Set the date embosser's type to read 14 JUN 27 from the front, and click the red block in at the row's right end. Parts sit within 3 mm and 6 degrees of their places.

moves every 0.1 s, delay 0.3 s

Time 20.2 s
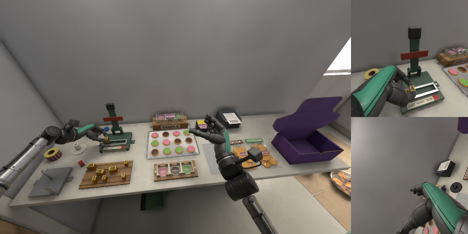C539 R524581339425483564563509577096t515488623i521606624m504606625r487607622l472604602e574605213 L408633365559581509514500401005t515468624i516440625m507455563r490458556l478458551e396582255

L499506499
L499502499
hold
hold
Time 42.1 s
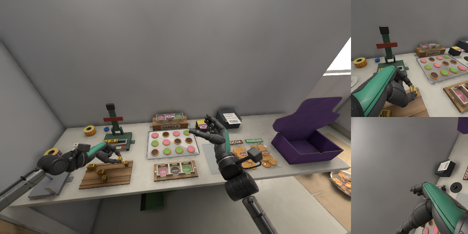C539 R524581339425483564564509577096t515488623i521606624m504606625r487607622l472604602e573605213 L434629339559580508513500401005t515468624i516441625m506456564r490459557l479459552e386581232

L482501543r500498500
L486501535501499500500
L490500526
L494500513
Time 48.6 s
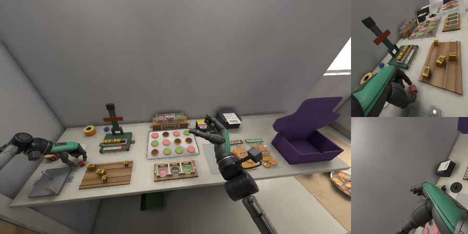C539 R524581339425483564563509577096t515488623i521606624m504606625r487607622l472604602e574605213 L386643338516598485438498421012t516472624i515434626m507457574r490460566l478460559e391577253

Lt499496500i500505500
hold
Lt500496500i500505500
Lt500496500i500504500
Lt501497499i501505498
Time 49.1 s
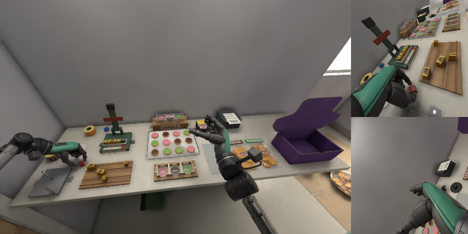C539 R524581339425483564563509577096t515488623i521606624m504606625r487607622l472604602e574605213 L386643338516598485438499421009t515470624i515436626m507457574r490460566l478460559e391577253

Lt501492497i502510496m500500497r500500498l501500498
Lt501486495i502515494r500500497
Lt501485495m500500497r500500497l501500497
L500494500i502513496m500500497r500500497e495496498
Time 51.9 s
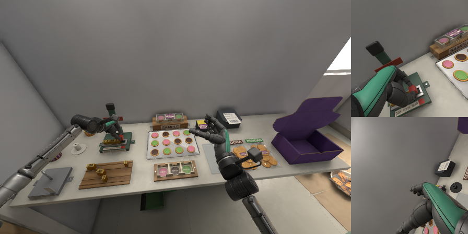C539 R524581339425483564563509577096t515488623i521606624m504606625r487607622l472604602e573605213 L428629367521598502513499401005t515468624i516440625m507455563r490457556l478458551e400582260

L500505500
L501511501500499501500
L500514501
L499514500
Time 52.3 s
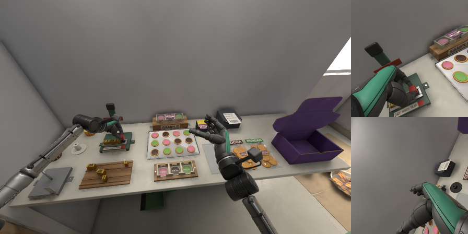C539 R524581339425483564563509577096t515488623i521606624m504606625r487607622l472604602e574605213 L429629368522598503513500401005t515468624i516440625m507455563r490457556l478458551e400582260

L499514499
L500513499
L500509500
hold
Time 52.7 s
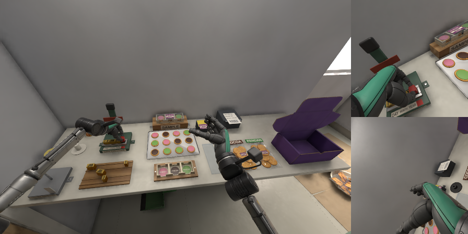C539 R524581339425483564563509577096t515488623i521606624m504606625r487607622l472604602e574605213 L428635368521598503514500401005t515468624i516440625m507455563r490457556l478458551e401584259

hold
hold
Lt501490497i502511496
Lt500497499i500504499
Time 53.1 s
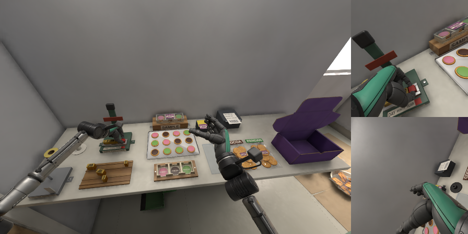C539 R524581339425483564563509577096t515488623i521606624m504606625r487607622l472604602e574605213 L428638368521598503514500401005t515468624i516440625m507455563r490457556l478458551e402584259

Lt500501500i500499500
Lt500501500i500499500
Lt500502500i500498500
Lt500502500
Li500499500
Lt501500500i500499500m500500501
L500498500t500501500i499498500m500500502r500501502l500501501
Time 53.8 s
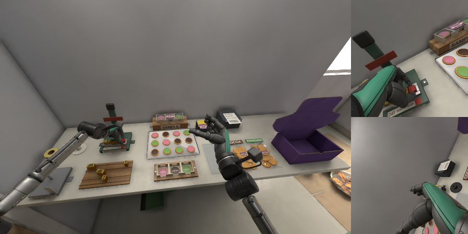C539 R524581339425483564563509577096t515488623i521606624m504606625r487607622l472604602e574605213 L428638368521598503514500401009t515470624i515437625m507455563r490457556l478458551e402584259

L500492500i500498500m499501507r500502506l501502505
L500486499t500501501i500498500m499501504r500502504l500502504
L500485496500502500500t500501501m500501507r500502506l500500504
L501489491500503500500m500500505r500501505l501501504
L502496488500503499500m500500505l501501504
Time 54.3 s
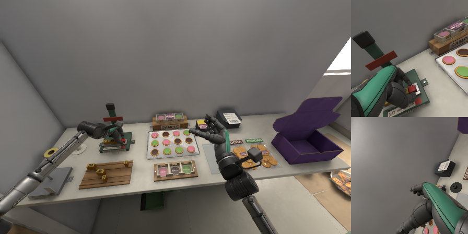C539 R524581339425483564563509577096t515488623i521606624m504606625r487607622l472604602e574605213 L428636368521598503514501401011t515471624i515435625m506456567r490459559l478460554e401584259

L501503488500502500500r500500502
L501504492r500500501
L500502497m500500501r500500501
hold
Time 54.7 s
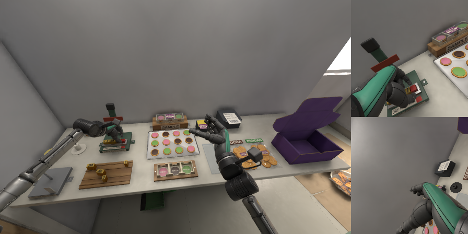C539 R524581339425483564563509577096t515488623i521606624m504606625r487607622l472604602e574605213 L429633364521598503511501401012t515472625i515434625m506457573r490460565l479461559e398583256

hold
L500500500
L500502500
L500505500
L500507500
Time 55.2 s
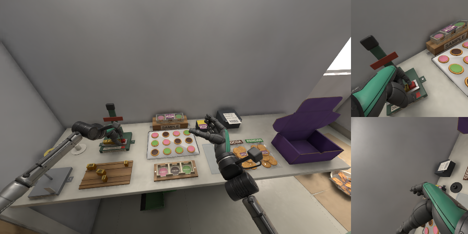C539 R524581339425483564563509577096t515488623i521606624m504606625r487607622l472604602e574605213 L429634363521598503510501401012t515472625i515434625m506457574r490460566l479461559e398584255

L500508500
L500509499
L500511498
L501514498i499498501
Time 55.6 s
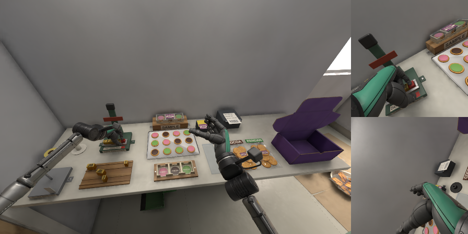C539 R524581339425483564563509577096t515488623i521606624m504606625r487607622l472604602e574605213 L429635363521598503510501401012t515472625i515435625m506457574r490460566l479461559e399584255

L501516498
L501519497
L501520497i499496502
Li499495502
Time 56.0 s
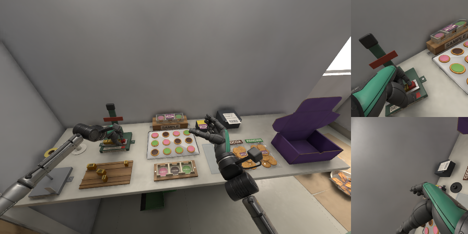C539 R524581339425483564563509577096t515488623i521606624m504606625r487607622l472604602e573605213 L428636364521598505510503401011t515472625i515437624m506457574r490460566l479461559e399585256

L501520496i499494502
Li499493502
Li499492502
L501519496t500502500i499489502
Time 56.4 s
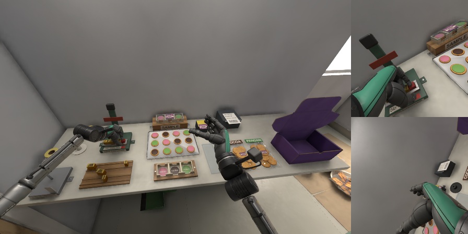C539 R524581339425483564563509577096t515488623i521606624m504606625r487607622l472604602e573605214 L428636365521598507510505401010t515472625i515438624m506457574r490460566l479461559e399585256

L501510496t500508500i499481502
L501499497t500511500i499475502
L500481498496501498500t500509500i499474501
L499464499498501497500i499479499
L497456492499500494500i500502499
L496461483500500490500i500511500
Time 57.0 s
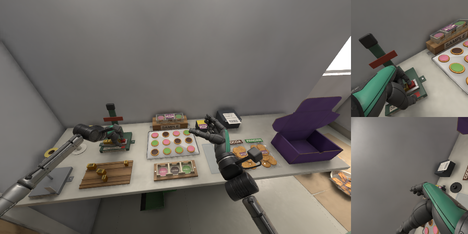C539 R524581339425483564563509577096t515488623i521606624m504606625r487607622l472604602e574605213 L429635363520598504510502401028t515481625i515420626m506457574r490460566l479461559e398584255

L494471476500500487500
L493482472499500486500i500506500
L492490470499500485500
L491494470499500485500
